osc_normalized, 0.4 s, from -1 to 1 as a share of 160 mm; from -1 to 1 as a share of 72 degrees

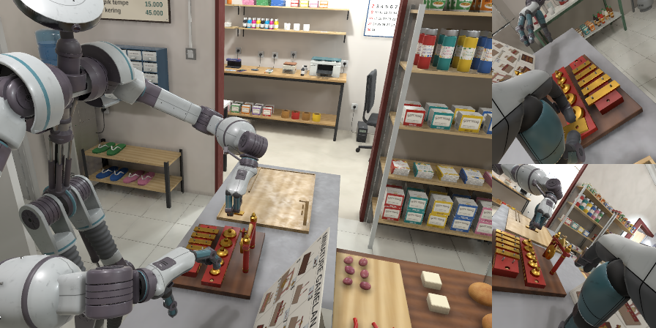R 620 -355 994, 22 43 -87, 37 79 48, 119, tips 21 -14 152, 30 130 154, 6 130 154. L 593 65 945, -3 -3 -100, -3 100 -3, 7, tips 24 -37 134, 27 -73 136, 8 -56 79. Base. Camera 909 -969 1620, -24 88 -41, 96 28 4

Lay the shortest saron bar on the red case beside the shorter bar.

[0.000, 0.000, 0.000, 0.000, 0.000, 0.000, -1.00, 0.000, 0.000, 0.000, 0.000, 0.000, 0.000, 0.000, 0.000, 0.000, -0.148, -0.594, 0.032, 0.005, 0.009, 0.031, 1.00, 0.000, 0.000, 0.000, 0.000, 0.000, 0.000, 0.000, 0.000, 0.000, 0.000, 0.000, 0.000]
